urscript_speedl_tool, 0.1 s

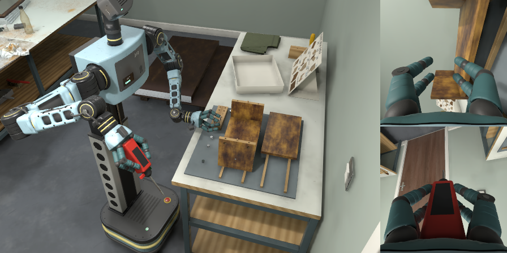R -177 767 723, 62 67 -41, 55 0 84, 35, tips 18 -27 129, 19 24 130, -19 25 130, -19 -25 130. L 107 1116 1319, 95 0 -30, 0 100 0, 38, tips 19 27 131, 19 -27 131, -19 -27 131, -19 27 131. Base. Camera 1277, -2 65 76, 100 3 0

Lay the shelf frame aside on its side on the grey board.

speedl(in_tool([0.000, 0.000, 0.000, 0.00, 0.00, 0.00]), a=5) # right
rq_move(210) # right
set_thumb([0.000, 0.000, 0.000]) # right
set_index([0.000, 0.000, 0.000]) # right
set_middle([0.000, 0.000, 0.000]) # right
set_ring([0.000, 0.000, 0.000]) # right
speedl(in_tool([0.003, 0.017, 0.000, 0.00, 0.00, 0.00]), a=5) # left
rq_move(168) # left
set_thumb([0.000, 0.000, 0.000]) # left
set_index([0.000, 0.000, 0.000]) # left
set_middle([0.000, 0.000, 0.000]) # left
set_ring([0.000, 0.000, 0.000]) # left
set_base([0.000, 0.000, 0.00])
